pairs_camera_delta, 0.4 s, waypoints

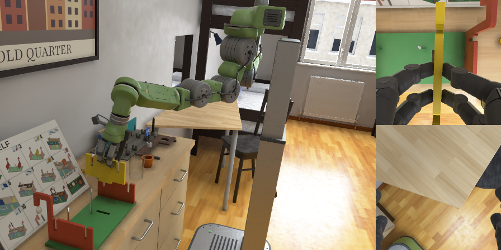R 356 -278 2288, -33 71 62, 87 -3 50, 126, tips 18 -74 147, 18 74 147, -18 74 147, -18 -74 147. L -264 121 1087, -30 88 37, 31 -28 91, 1, tips 18 8 145, 18 -9 146, -18 -10 146, -18 8 146. Base. Camera 686, 9 -94 -32

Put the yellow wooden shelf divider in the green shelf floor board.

R: position x=+0 y=+0 z=+0 rotation rx=+0.0 ry=+0.0 rz=+0.0 index index_x=+0 index_y=+0 index_z=+0 middle middle_x=+0 middle_y=+0 middle_z=+0 | L: position x=-12 y=+87 z=+14 rotation rx=-0.7 ry=-2.7 rz=-0.5 grip=-1 thumb thumb_x=+0 thumb_y=-37 thumb_z=-28 index index_x=+0 index_y=+51 index_z=-47 middle middle_x=+0 middle_y=+50 middle_z=-46 ring ring_x=+0 ring_y=-50 ring_z=-46 | base forward=+0 left=+0 turn_left=+0.0
